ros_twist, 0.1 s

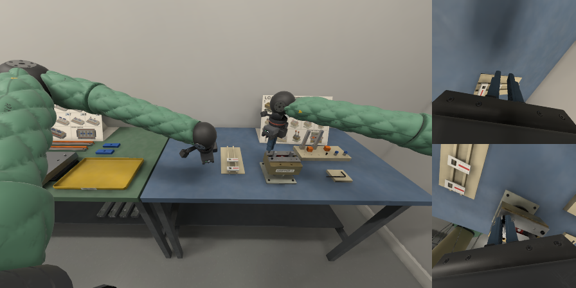R 722 -102 145, 0 0 -100, 76 -65 0, 8. L 628 174 114, 49 11 -87, 79 38 49, 15. Base. Camera 149 21 545, 79 19 -58, 23 -97 0

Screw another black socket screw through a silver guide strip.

right_twist: {linear: {x: -0.004, y: 0.002, z: -0.021}, angular: {x: 0.00, y: 0.00, z: 0.00}}
right_gripper: {position: 0.000}
left_twist: {linear: {x: 0.000, y: 0.000, z: 0.000}, angular: {x: 0.00, y: 0.00, z: 0.00}}
left_gripper: {position: 0.015}
cmd_vel: {linear: {x: 0.000, y: 0.000}, angular: {z: 0.00}}
